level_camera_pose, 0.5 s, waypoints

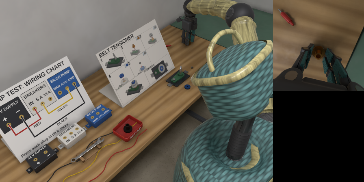R 270 994 1507, 0 100 0, 75 0 66, 40. Base. Camera 1874, -4 69 73, 100 6 0
R568749627500600500575500566040 B500500500

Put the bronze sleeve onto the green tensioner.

R567749627500600500575500566000
